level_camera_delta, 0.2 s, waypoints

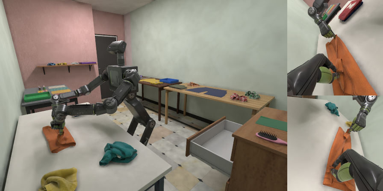R -747 552 1128, -2 100 -1, 53 1 -85, 0, tips 16 40 123, 17 54 124, 6 45 63, -10 43 56, -22 41 51. L -599 513 882, -11 99 -9, 70 2 -72, 0, tips 15 -40 125, 16 -55 126, 6 -45 62, -10 -42 56, -22 -41 51. Base. Camera 1370, -1 27 96, 100 2 0

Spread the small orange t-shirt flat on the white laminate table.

R505499505500500499501t504533483i506469481m500500500r500500500l501499501 L512493510501501498501t506459476i510542474m500500501r500500500l500500500 B500500500
